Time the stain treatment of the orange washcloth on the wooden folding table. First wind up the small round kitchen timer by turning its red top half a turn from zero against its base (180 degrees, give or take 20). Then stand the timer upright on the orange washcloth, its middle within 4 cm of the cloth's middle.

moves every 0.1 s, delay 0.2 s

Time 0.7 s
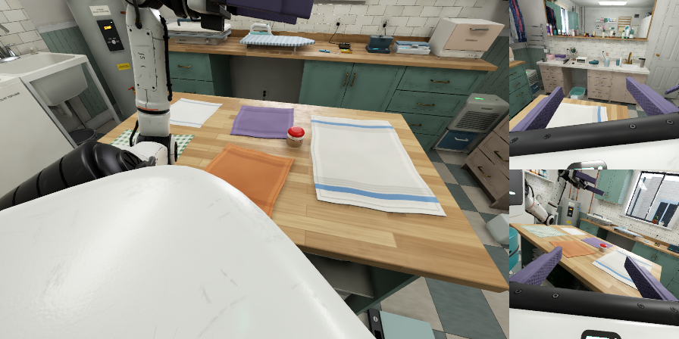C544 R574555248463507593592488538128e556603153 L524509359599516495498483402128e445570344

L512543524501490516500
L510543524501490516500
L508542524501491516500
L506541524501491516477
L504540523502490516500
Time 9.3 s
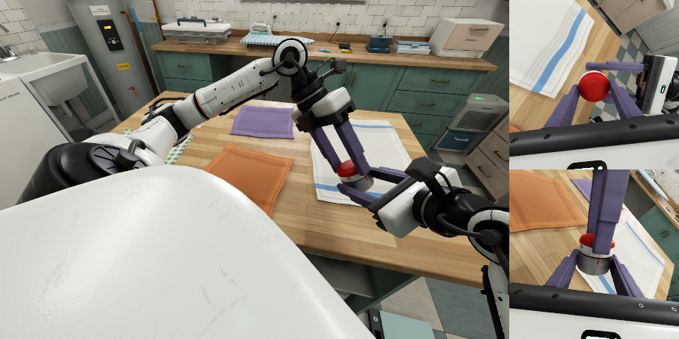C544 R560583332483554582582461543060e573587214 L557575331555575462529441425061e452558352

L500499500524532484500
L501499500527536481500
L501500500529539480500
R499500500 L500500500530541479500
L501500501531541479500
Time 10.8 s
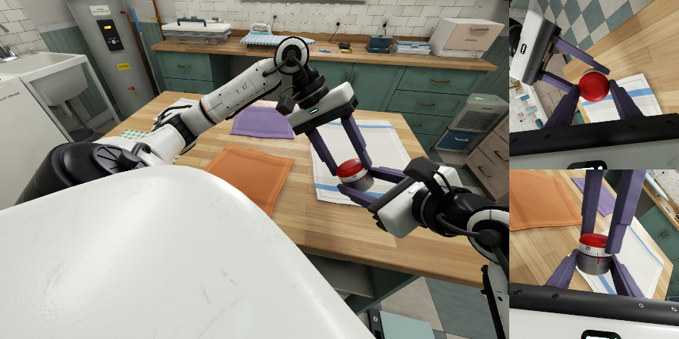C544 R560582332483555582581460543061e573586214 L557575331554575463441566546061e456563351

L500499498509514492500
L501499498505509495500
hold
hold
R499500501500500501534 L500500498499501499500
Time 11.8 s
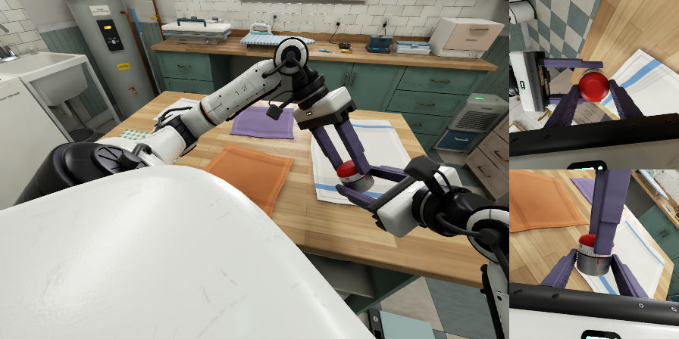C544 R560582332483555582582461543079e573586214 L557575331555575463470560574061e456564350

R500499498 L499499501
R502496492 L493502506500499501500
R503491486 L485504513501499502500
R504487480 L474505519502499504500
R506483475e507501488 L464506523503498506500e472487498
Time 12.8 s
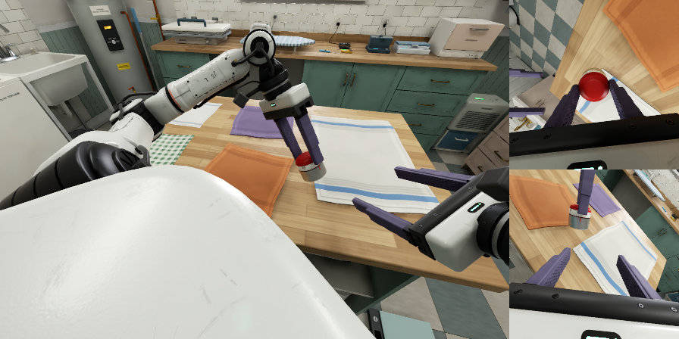C544 R564570313483554582582461542095e579587205 L531580347543587474453546576061e435550348

R504491485 L447513522507494517500
R503493490 L450516521507493517500e491509493
R501494493 L453519519508494517500e488500493
R501497496 L462520516507495515500e487494494
L471520512506495513500e490492496
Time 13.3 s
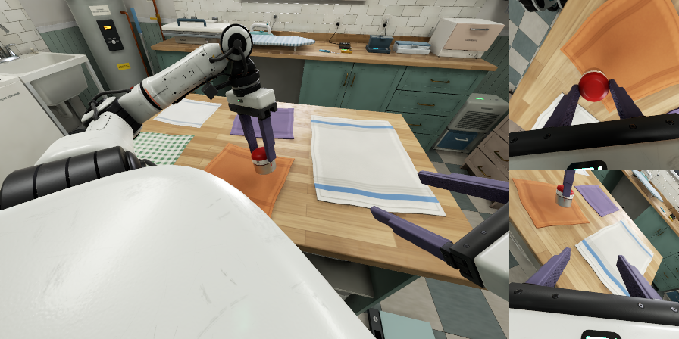C544 R566565306483554582582461543095e582585202 L504587359517598491436518575061e427551344

L480520508505496511500e494494498
L487518505504497508500e497497499
L492515503502498504500
L496512501
L499508500
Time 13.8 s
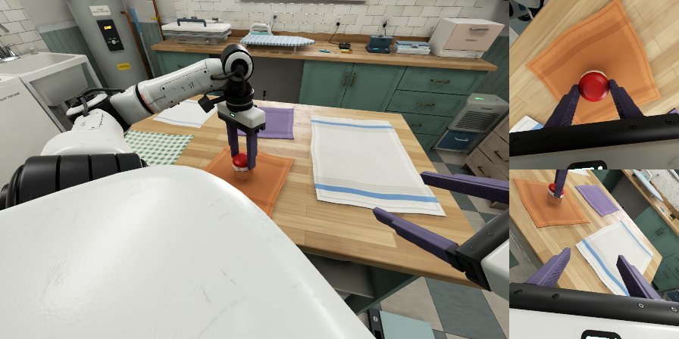C544 R566565306483555582582461543095e582585202 L494597364500600500430500571061e424549343

L500505500
hold
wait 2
L500501500500500500539
hold
hold
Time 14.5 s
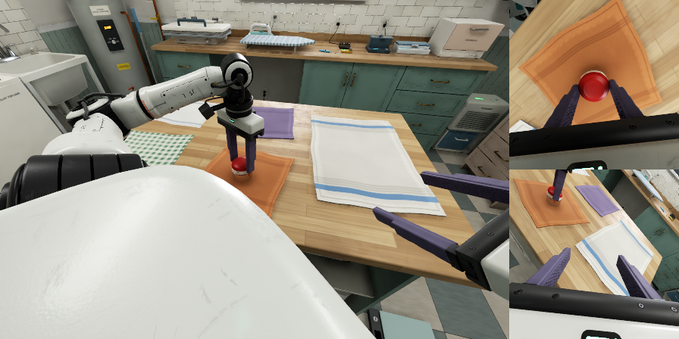C544 R566565306483555582582461543095e582585202 L493600364500600500429500571061e424551342

hold
hold
hold
L500495500
L500487500501500500500
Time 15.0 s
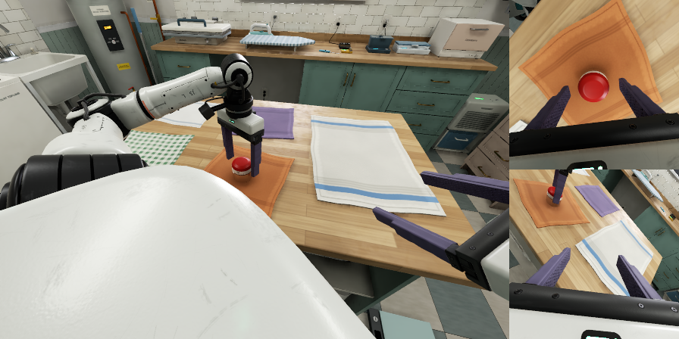C544 R566565306483555582582461543095e582585202 L493600364500600500429500571100e424551342

L501479500505500499500
L501474501509500497500e497499498
L500471501513500496500e493499496
L499469500515500495500e493500495
L499468498515500495500e495500496
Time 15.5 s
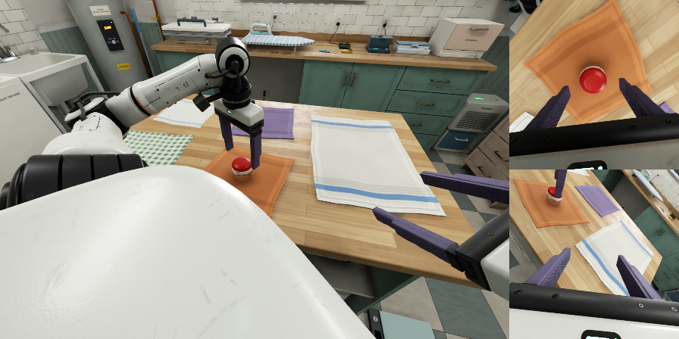C544 R566565306483555582582461543095e582585202 L493590364503599510429496571100e423551342

L499468496515500496500e494499497
L498471494514500496500e497499498
L498476494512500496500e497499498
L498483495509500497500e497497498
L499489496506500499500
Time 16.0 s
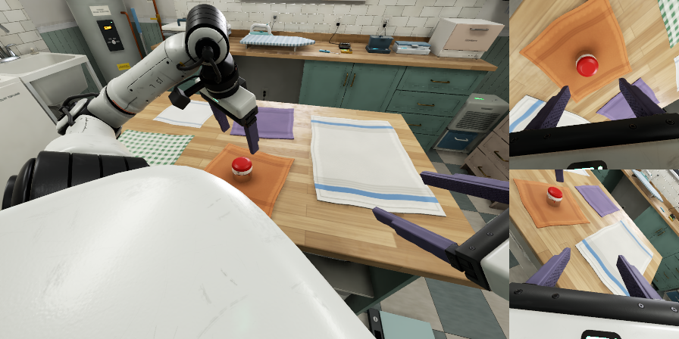C544 R566565306483555582582461543095e582585202 L493574362512592537428482567100e420550340

L499494497503500499500
L500497499
L500500500500500500500
L500500500
hold
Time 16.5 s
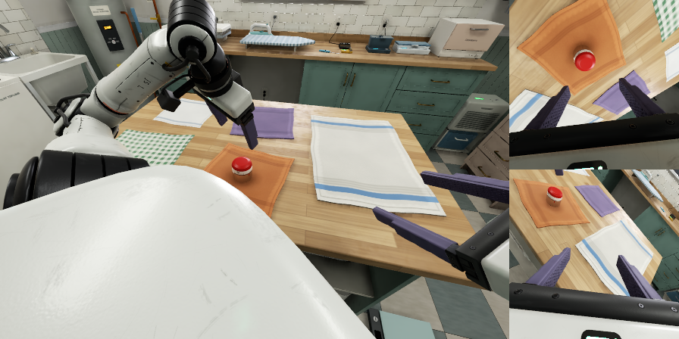C544 R566565306483555582582461543095e582585202 L492569361515588545428479566100e419550339

hold
hold
hold
hold
hold
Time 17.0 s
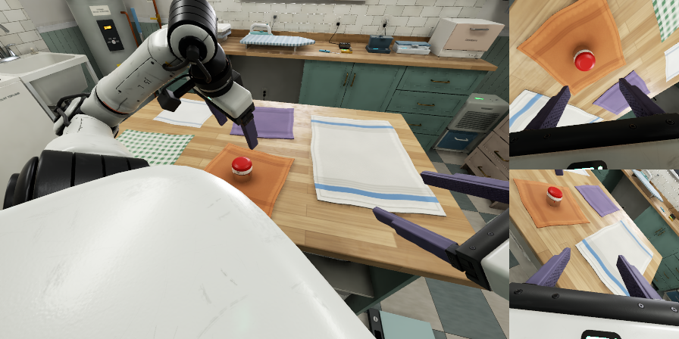C544 R566565306483555582582461543095e582585202 L492569360515588545428479566100e419550339

hold
hold
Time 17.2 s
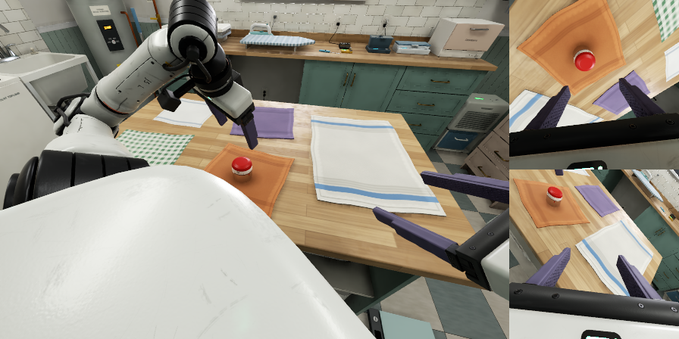C544 R566565306483555582582461543095e582585202 L492569360515588545428479566100e419550339

hold
hold
hold
hold
hold
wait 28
done
